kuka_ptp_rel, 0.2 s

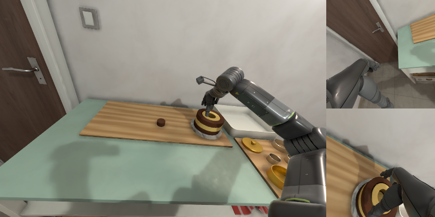R joints 129 83 -94 98 -114 90 -128, 489 -548 153, 0 0 -100, 74 -67 0, 96, tips 15 -11 123, 24 105 125, 6 105 125, -10 40 65, -22 40 58. L joints 26 125 31 100 122 -87 26, 373 350 377, 0 0 -100, -100 0 0, 96, tips 15 12 123, 21 -106 124, 4 -106 125, -13 -107 122, -28 -104 102. Torso joints 146. Base. Head -32 21. Camera 186 -50 443, 69 -50 -52, -52 -85 12

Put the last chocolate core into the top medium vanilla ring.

R: PTP_REL {A1 2.89, A2 -4.74, A3 -4.98, A4 0.48, A5 2.37, A6 -2.50, A7 1.59}
L: PTP_REL {A1 -0.04, A2 -0.06, A3 -0.06, A4 0.14, A5 -0.06, A6 0.08, A7 0.06}
